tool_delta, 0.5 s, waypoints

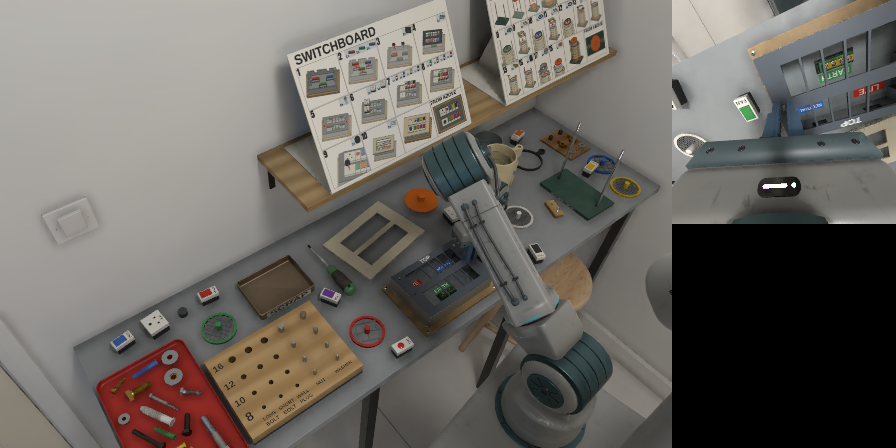R 340 1109 910, -1 100 0, -93 -1 -36, 8. Base. Camera 1182, 0 74 68, 100 0 0

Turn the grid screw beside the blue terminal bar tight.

R501500502500500432515 B500500500
